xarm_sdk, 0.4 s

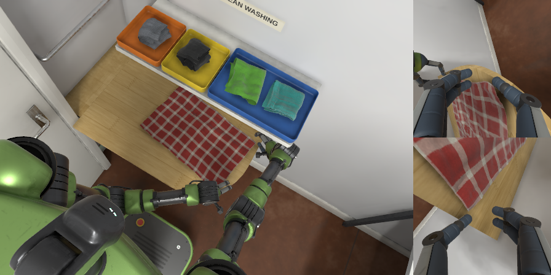R 732 -197 38, 46 60 -66, 40 52 75, 36, tips 0 -27 145, 12 26 147, -12 26 146. L 436 -164 37, 61 -33 -72, -63 35 -69, 36, tips 0 27 146, 12 -26 147, -12 -26 147. Base. Camera 115 -107 1284, 36 9 -93, 51 -85 11
right.set_servo_cartesian([732.3, -197.1, 37.8, 131.1, -0.2, 142.4])
right.set_gripper_position(239)
right.move_thumb(0.0, -26.9, 145.4)
right.move_index(11.5, 25.8, 146.6)
right.move_middle(-11.5, 25.7, 146.4)
left.set_servo_cartesian([435.7, -164.2, 37.2, -136.1, 0.2, -118.5])
left.set_gripper_position(240)
left.move_thumb(0.0, 26.6, 145.8)
left.move_index(11.5, -26.0, 146.9)
left.move_middle(-11.5, -26.2, 146.7)
base.move(0.0, 0.0, 0.0)

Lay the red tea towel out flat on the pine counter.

right.set_servo_cartesian([736.9, -216.3, 37.8, 129.3, 0.0, 144.8])
right.move_index(11.5, 25.5, 146.5)
right.move_middle(-11.5, 25.6, 146.3)
left.set_servo_cartesian([421.4, -176.5, 36.6, -136.2, 0.2, -117.9])
left.set_gripper_position(241)
left.move_thumb(0.0, 26.7, 145.8)
left.move_index(11.5, -26.1, 146.9)
left.move_middle(-11.5, -26.3, 146.6)
